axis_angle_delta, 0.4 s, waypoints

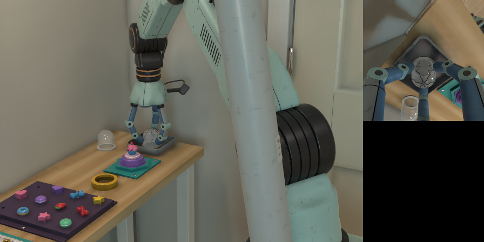R 427 -364 30, 0 0 -100, -24 97 0, 36, tips 0 -26 146, 23 14 146, -22 13 146. Base. Camera -307 842 581, 44 -83 -34, -88 -47 -1

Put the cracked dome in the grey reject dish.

position: 0.0 0.0 0.0; gripper: 4.4; thumb: 0.0 -0.3 0.0; index: 0.4 0.2 0.0; middle: -0.3 0.1 0.0
base: 0.0 0.0 0.0
